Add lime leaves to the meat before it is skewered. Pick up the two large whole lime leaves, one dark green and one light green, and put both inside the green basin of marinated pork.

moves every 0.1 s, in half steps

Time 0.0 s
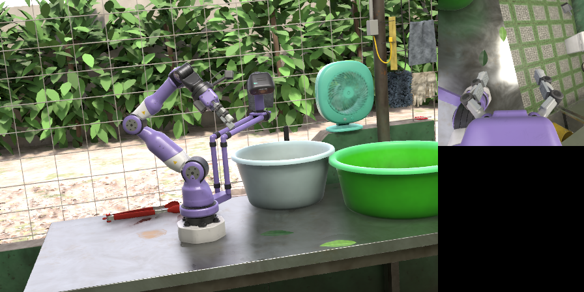C511 R508566646560575471498466406082

R500500500500500500478
R507506495498502502500
R518514489497504507500
R535528480494506513500
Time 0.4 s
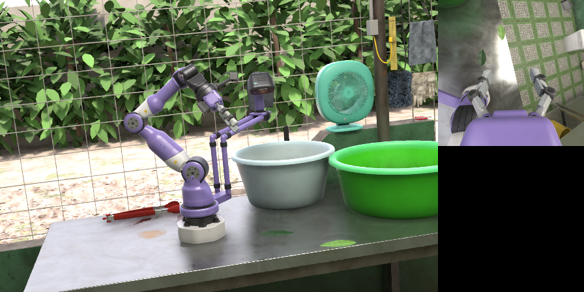C511 R510568644557576470497465406071

R552542473491508520500
R564556471491508520500
R567568473493506519500
R564580481497502517500
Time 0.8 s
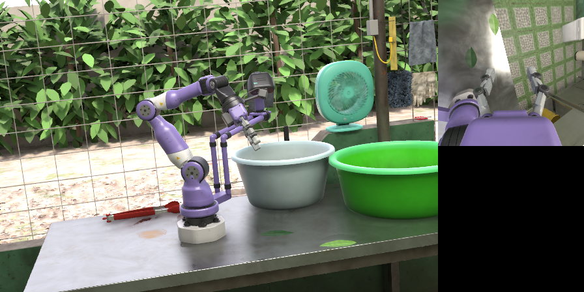C511 R525582638541583462498459409060

R562586492498500514500
R553592501502500512500
R544596509508498509500
R537598516513498508500
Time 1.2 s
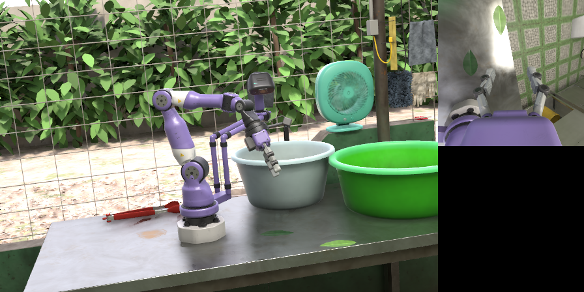C511 R536601638534587464502461408060

R528600524517500507500
R518602534519502507500
R507600541523502506500
R497594545525504506500
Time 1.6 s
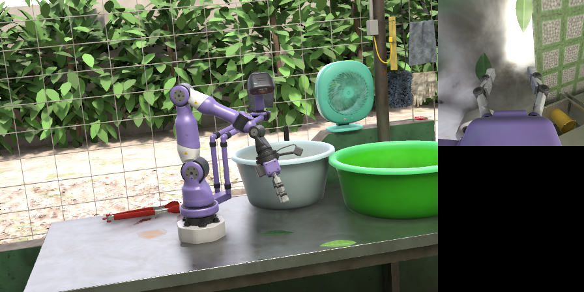C511 R540626646527594479502477403060

R492588548527508506500
R487576547527510506500
R484560541523508504500
R487540533519506503500
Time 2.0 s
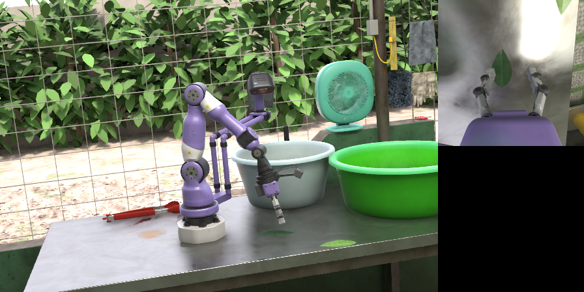C511 R537642655522597494497495400060

R490526524515506504500
R492516513
hold
R500500502502500500500
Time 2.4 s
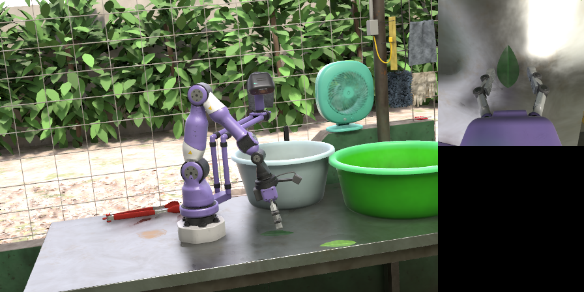C511 R536644658521598499494500400060

hold
hold
R500502500
R503510506500498500500
R506520511498496500500
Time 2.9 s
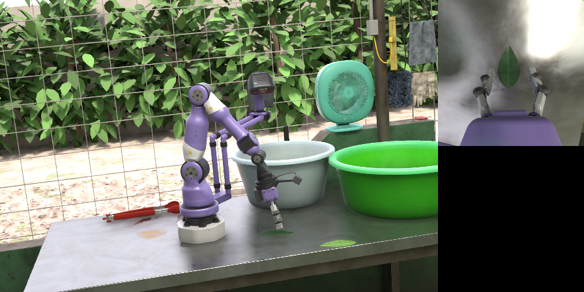C511 R536645658521598499495500400060

R506526509498496500500
R503528506500496500500
R500522502
R500514500
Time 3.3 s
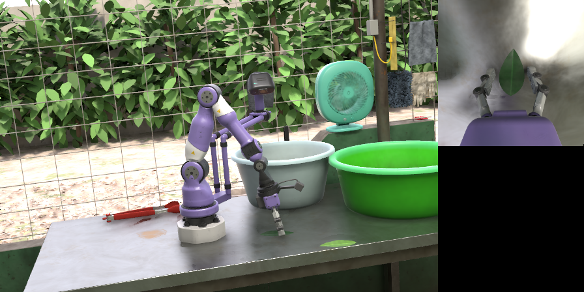C511 R537651660521598499498500400060

R500508500
hold
hold
hold
hold
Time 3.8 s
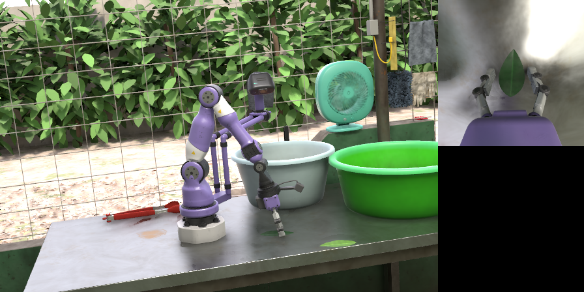C511 R537651660521598500498500400061

R500500498
R500496498500500500490
R502496500500500500486
hold
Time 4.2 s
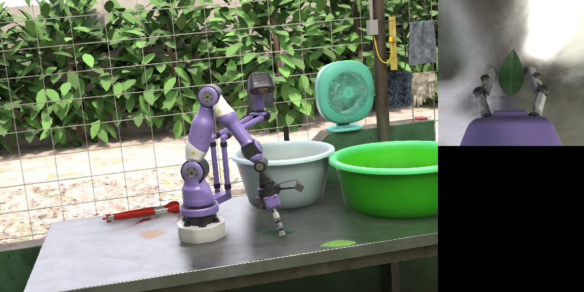C511 R537651660521598500498500400060

R500498500
hold
hold
hold
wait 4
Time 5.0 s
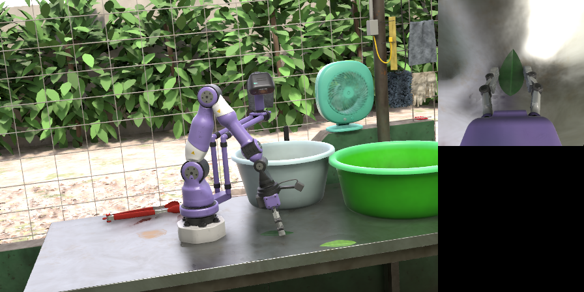C511 R537650660521598500498500400047

R500496500
R500492500
R500488500
R500486500
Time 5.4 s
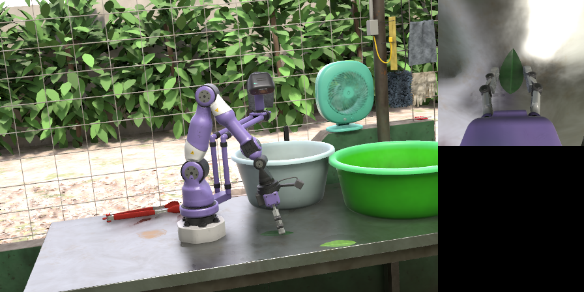C511 R537649660521598500498500400046

R500486500
R500488500
hold
R500498500
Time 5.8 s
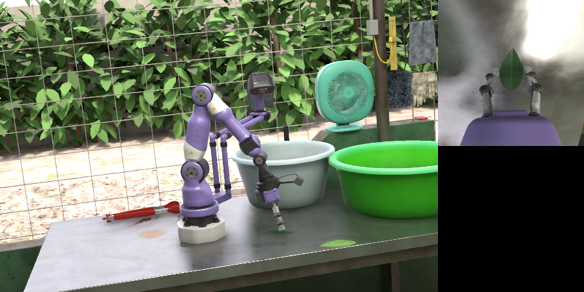C511 R537646660521598499498500400046

hold
hold
R500492500500500500514
R500486500
R500488500
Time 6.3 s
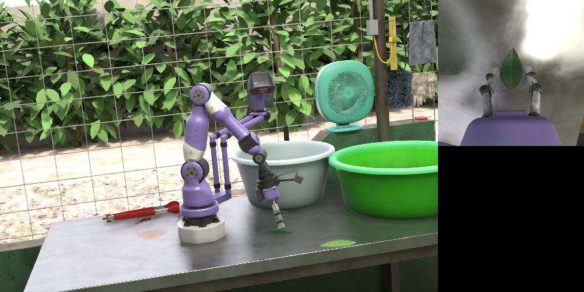C511 R537644660521598499498500400048

R500494500
hold
hold
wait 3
R500510500
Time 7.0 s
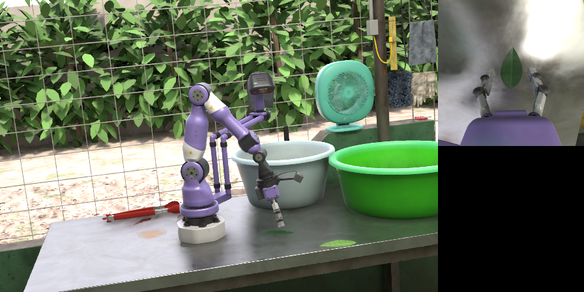C511 R537644660521598499498500400060

R500522502
R500528502
R500528500
R498522498
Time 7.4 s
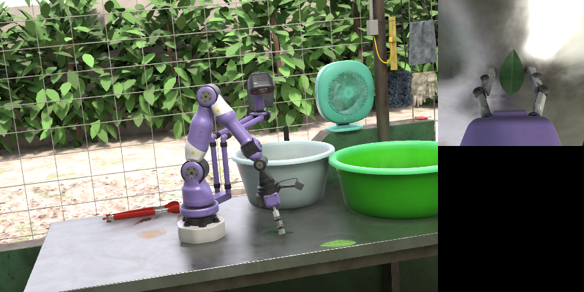C511 R537650660521598500498500400060

R498514500
R500506500
R500502500
hold
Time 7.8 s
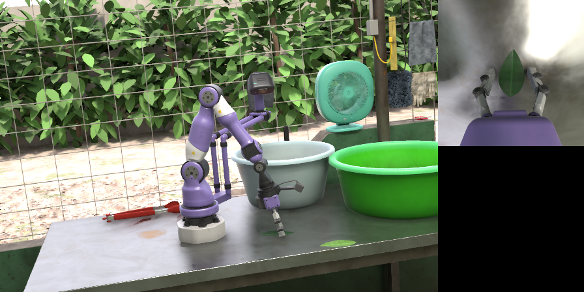C511 R537651660521598500498500400061

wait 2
R500498500
R502494500500500500490
R502494500500500500485
hold
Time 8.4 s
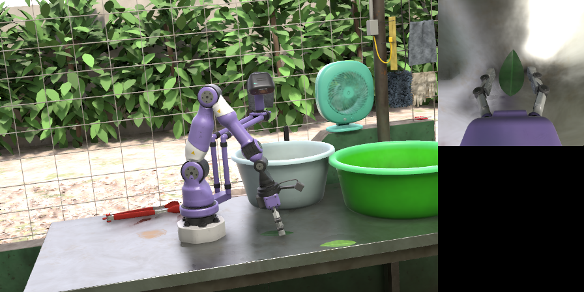C511 R537650660521598500498500400060

hold
hold
hold
hold
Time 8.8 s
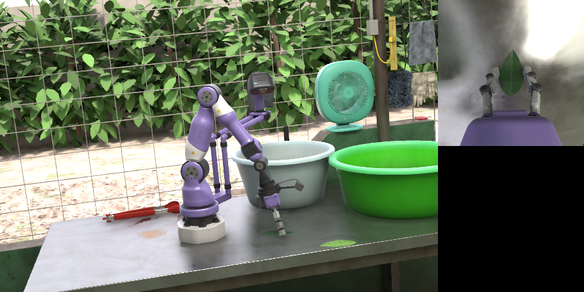C511 R537650660521598500498500400046

hold
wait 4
R500498500
R500492500
R500488500
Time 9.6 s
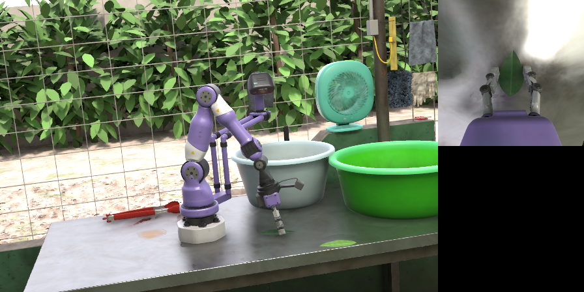C511 R537649660521598500498500400045

R500486500
R500486500
R500488500
hold
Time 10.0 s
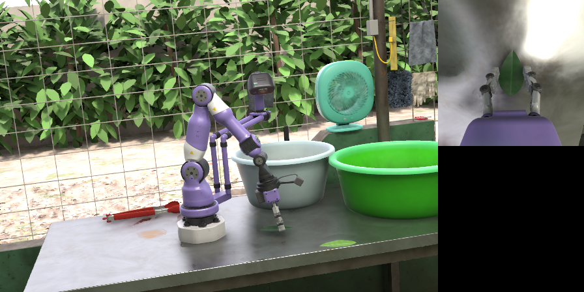C511 R537646660521598500498500400045

R500498500
hold
hold
R504484501500498500500
R507464505
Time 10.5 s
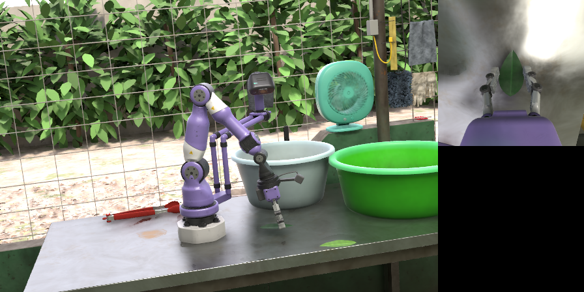C511 R538644660521598500499500400045

R515440508500496500500
R524422512500492500500
R535412517500490500500
R544408521500488500500
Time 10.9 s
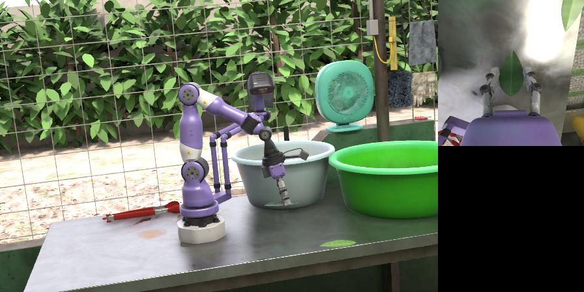C511 R544626663521598501505500400045

R551408524500484500500
R555410525500482498500
R562416530499482496500
R568420533499480492500
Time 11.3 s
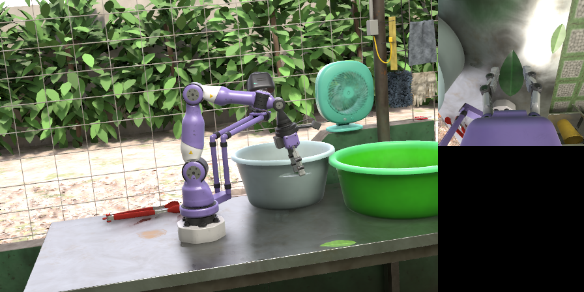C511 R557606669523597503518499402045

R575426534500478488500
R579434538500476488500
R586444543500474486500
R592454544499474484500
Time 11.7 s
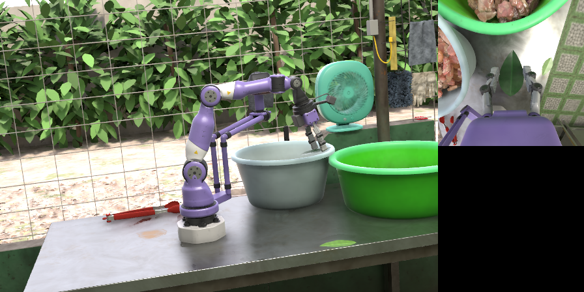C511 R575592678531595507536495407045

R595468545497476484500
R599482547497482484500
R601502548501494484500
R599520547505506483500
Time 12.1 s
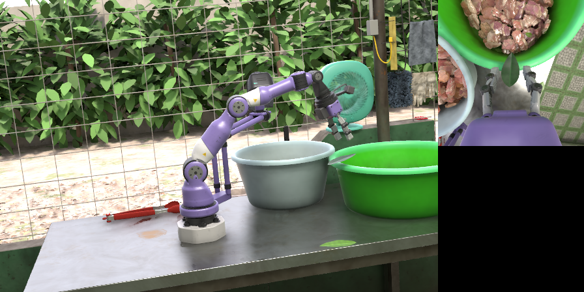C511 R593589687538592509544490411045

R590540542508514485500
R581554537508520487500
R572568533508518487500
R563584528506512487500
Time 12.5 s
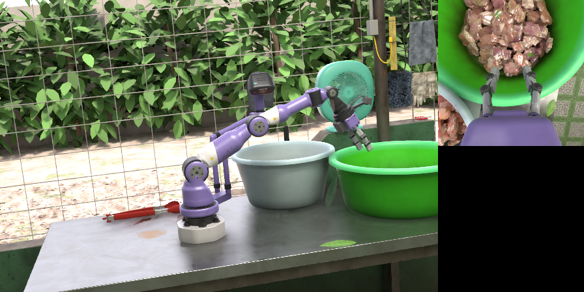C511 R611600695548587508532492406045

R550592522502508489500
R535592515501504492500
R522584511499500494500
R513572506
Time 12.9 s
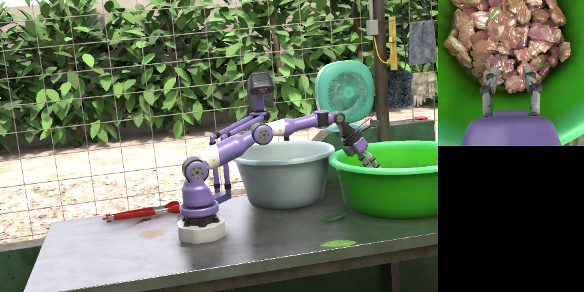C511 R619621699553585508529491405045

R506554501
R502538500500500500515
R500520500
hold
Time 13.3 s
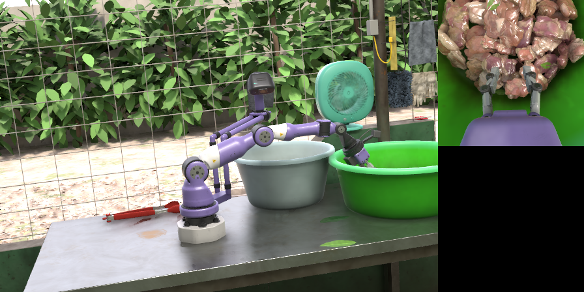C511 R619628699553584508529491405045

hold
hold
hold
hold
hold
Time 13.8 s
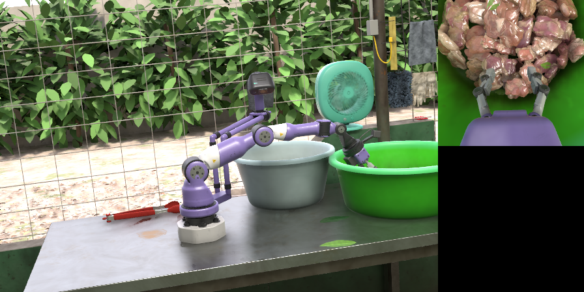C511 R619628699553584508529491405060

R494488499
R483470497
R472448490
R463432482
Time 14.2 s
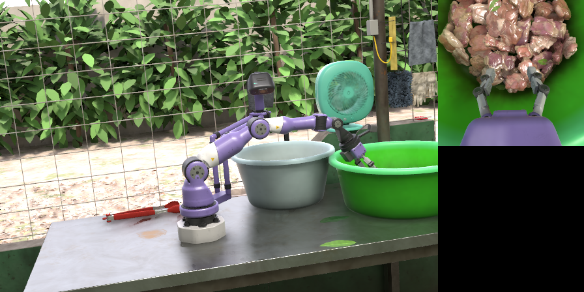C511 R616622698553584508529491405060

R456424467499500504500
R452424453499502506500
R451434437501504508500
R453450423501506508500
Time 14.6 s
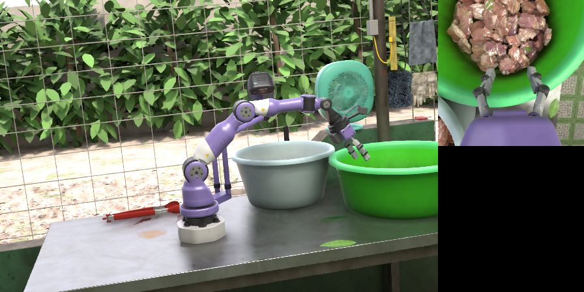C511 R605606688551586507527492404060

R453470412502508510500
R454490406502508510500
R458510404502510510500
R458526405502514512500
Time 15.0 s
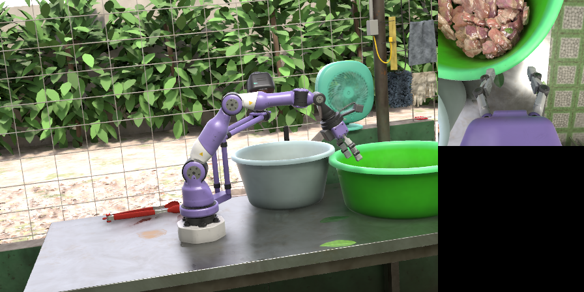C511 R597602671546588506523494403060

R461540409502516512500
R461550413502514512500
R462560417502512510500
R465566423502512510500
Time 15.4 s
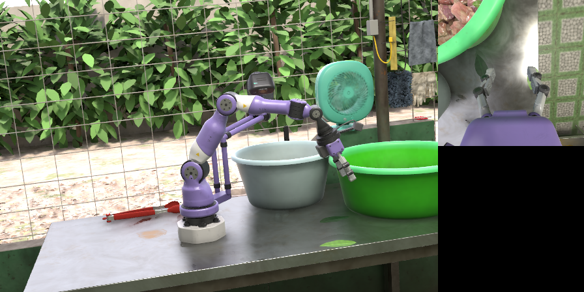C511 R588612651540592503513498401060

R468572428502512510500
R469576434499510508500
R470578442499508506500
R474574450499506506500
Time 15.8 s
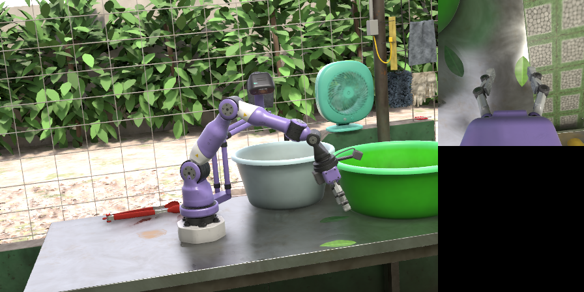C511 R580630634534594502504500400060

R479566461499504506500
R485554472499504504500
R491540483
R494526491
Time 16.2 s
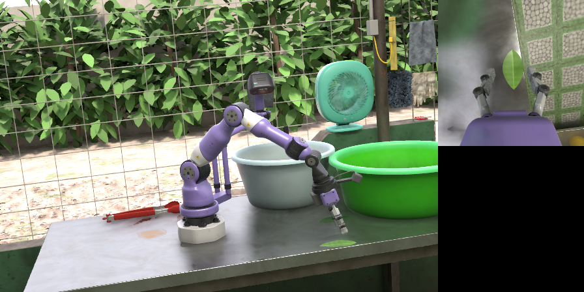C511 R576642628531595500502500400060

R497514496
hold
hold
hold
hold
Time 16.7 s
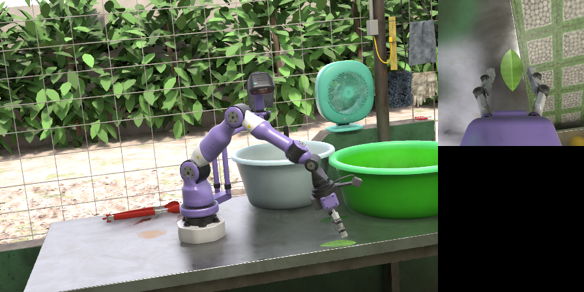C511 R576644627531595500502500400060

R500510500
R498522500
R498526500
R500526500
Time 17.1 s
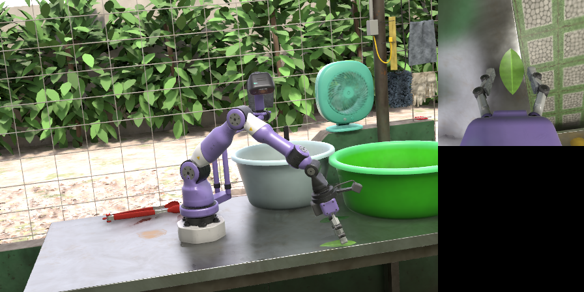C511 R576649627531595500502500400060

R500520500
R500512500
R500506500
hold
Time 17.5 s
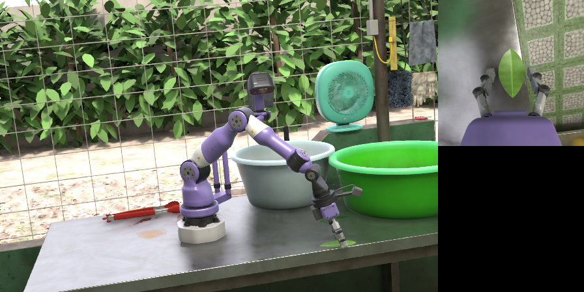C511 R576651627531595500502500400061

hold
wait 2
R500498500
R500494500500502500485
hold
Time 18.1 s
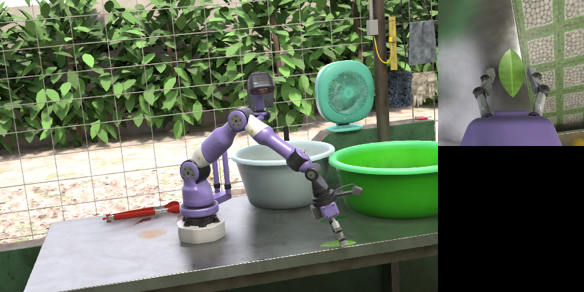C511 R576650627531595500501500400060

hold
hold
hold
hold
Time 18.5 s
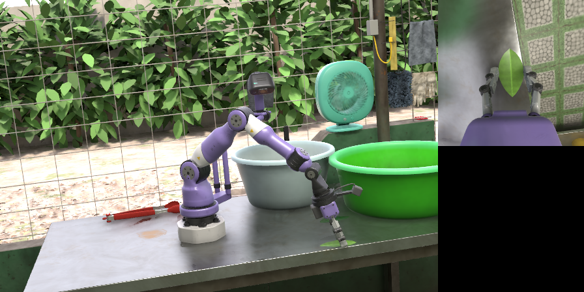C511 R576650627531595500501500400047

hold
hold
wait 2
R500496500
R500492500
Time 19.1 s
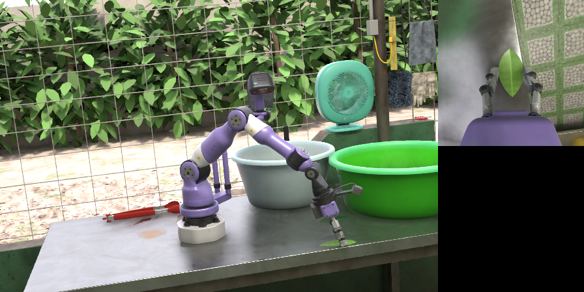C511 R576650627531595500501500400046

R500488500
R502486500
R502486500
R500486500
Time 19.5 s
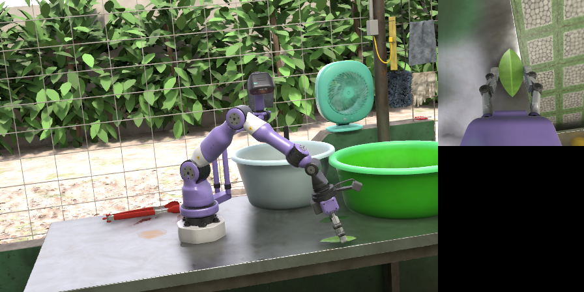C511 R576647627531595500501500400046

hold
hold
hold
R503484504500498500500
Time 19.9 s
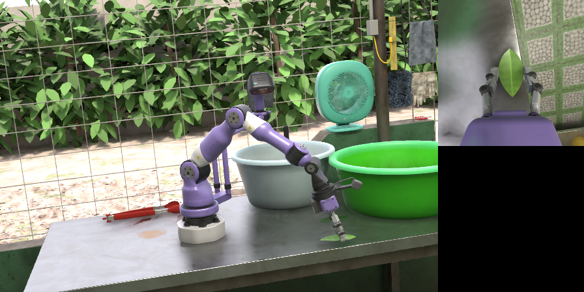C511 R576646627530595500501500400046

R506468511
R512450524500494500500
R518436538500490500500
R524428549502490500500
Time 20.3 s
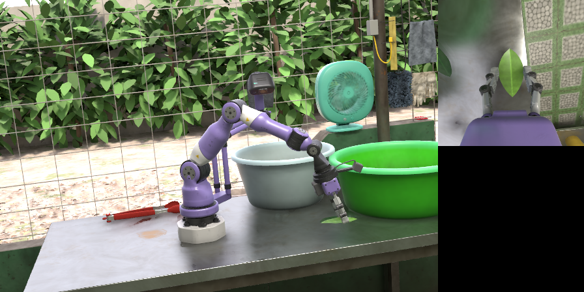C511 R579633634531595502506500400046

R527422556502488500500
R528422562500486500500
R529424564500486498500
R529426568501486496500
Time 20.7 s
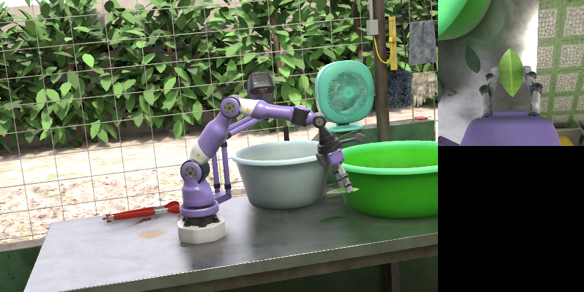C511 R585616648531595505516500401046

R532428570501486494500
R532434572497488492500
R535438575494490489500
R535442579494488489500
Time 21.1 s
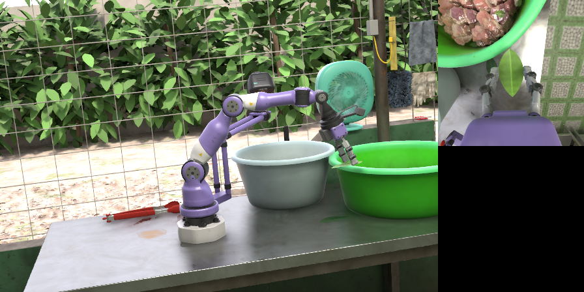C511 R593601664537593505525495403046

R536448583496488488500
R539460587498488488500
R543474590500486488500
R547496590502486489500
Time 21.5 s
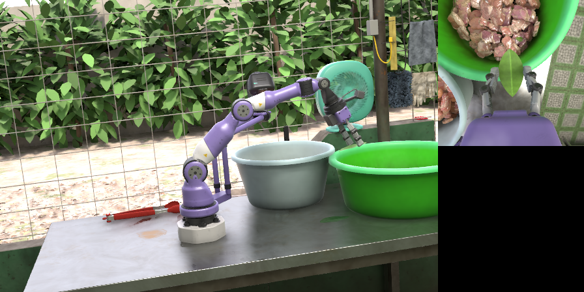C511 R602593684544590507534491406046

R547520588502488489500
R545548578504490489500
R545568564505492491500
R540582548505494491500
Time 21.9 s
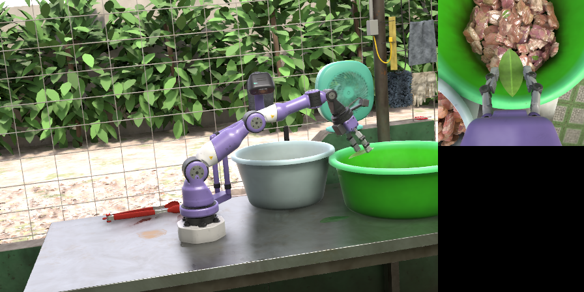C511 R610602699548587512539491409046

R536590537505496493500
R533592527503498495500
R529586518501498496500
R522574511
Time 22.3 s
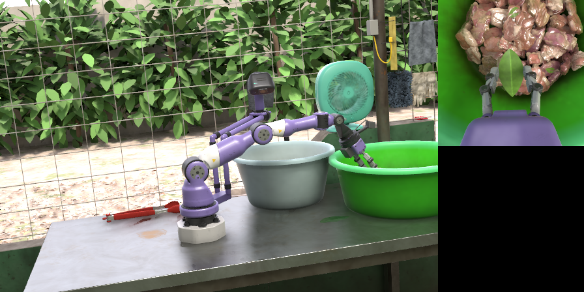C511 R617624706551585515541491409046

R517562505
R512546502
R508530501500500498514
R504516499
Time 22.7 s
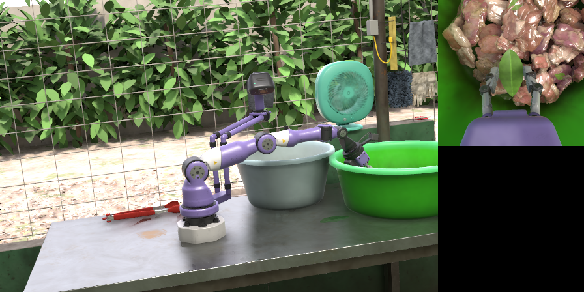C511 R620632707552584515541490409046

hold
hold
hold
hold
